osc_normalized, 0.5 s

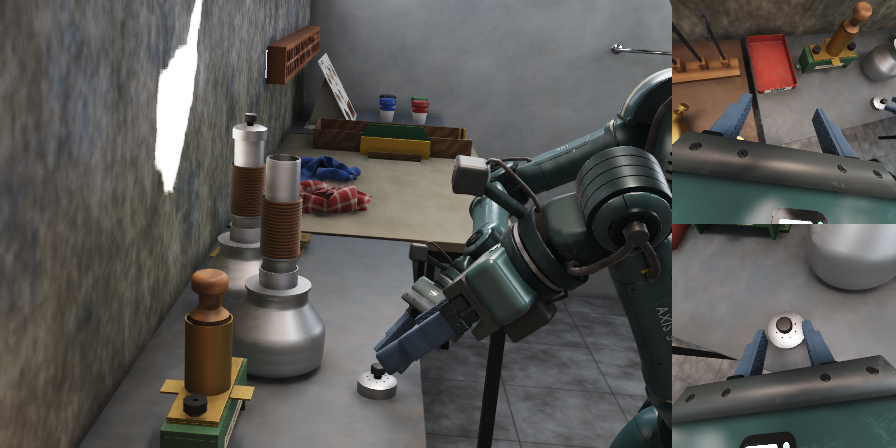R 483 30 874, 64 34 -69, 46 -89 -1, 45. L 484 495 1107, 66 -27 -70, -39 -92 0, 78. Base. Camera 527 1148 1393, 4 -96 -28, -100 -6 6

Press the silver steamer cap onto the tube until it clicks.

[0.095, 0.045, -0.094, 0.000, 0.000, 0.000, 0.18, 0.000, 0.000, 0.000, 0.000, 0.000, 0.000, -0.42, 0.000, 0.000, 0.000]
